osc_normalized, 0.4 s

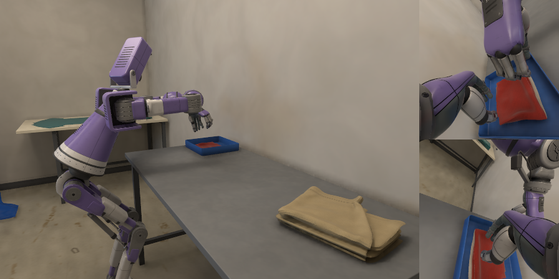R 554 116 939, 12 -16 -98, 45 89 -9, 30, tips 15 24 124, 21 70 125, 4 70 125, -13 70 122. L 661 183 939, 22 -1 -97, -36 93 -9, 30, tips 15 -25 124, 21 -70 125, 4 -70 125, -13 -69 122. Base. Camera -173 -1498 1273, 45 87 -22, 89 -46 -1

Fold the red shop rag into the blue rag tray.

[-0.022, -0.029, 0.013, 0.006, -0.007, -0.023, 0.36, 0.000, 0.000, 0.000, 0.000, 0.000, 0.000, 0.000, 0.000, 0.000, 0.000, 0.000, 0.000, -0.024, 0.007, 0.015, -0.001, -0.009, 0.017, 0.37, 0.000, 0.000, 0.000, 0.000, 0.000, 0.000, 0.000, 0.000, 0.000, 0.000, 0.000, 0.000, 0.000, 0.000, 0.000]
